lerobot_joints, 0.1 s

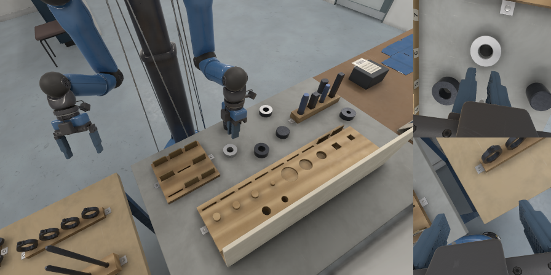R joints 11 -12 142 6 -100 -9, 415 -261 205, 50 0 -87, 0 -100 0, 94. L joints 13 -12 127 7 -106 -81, 378 255 106, 18 -8 -98, -93 -34 -14, 18. Torso joints 781. Base. Camera 886 148 760, -62 0 -79, 15 98 -11
{"right_j1.pos": 11.4, "right_j2.pos": -11.9, "right_j3.pos": 141.8, "right_j4.pos": 5.8, "right_j5.pos": -100.4, "right_j6.pos": -8.8, "right_grip.pos": 100, "left_j1.pos": 12.5, "left_j2.pos": -12.0, "left_j3.pos": 127.3, "left_j4.pos": 7.1, "left_j5.pos": -106.0, "left_j6.pos": -80.7, "left_grip.pos": 19, "t1.pos": 781.4, "forward.pos": 0.0, "left.pos": 0.0, "turn_left.pos": 0.0}

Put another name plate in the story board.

{"right_j1.pos": 11.5, "right_j2.pos": -11.9, "right_j3.pos": 141.8, "right_j4.pos": 5.8, "right_j5.pos": -100.4, "right_j6.pos": -8.9, "right_grip.pos": 100, "left_j1.pos": 3.1, "left_j2.pos": -14.0, "left_j3.pos": 128.2, "left_j4.pos": 8.3, "left_j5.pos": -105.2, "left_j6.pos": -70.7, "left_grip.pos": 19, "t1.pos": 781.4, "forward.pos": 0.1, "left.pos": -0.1, "turn_left.pos": 0.0}
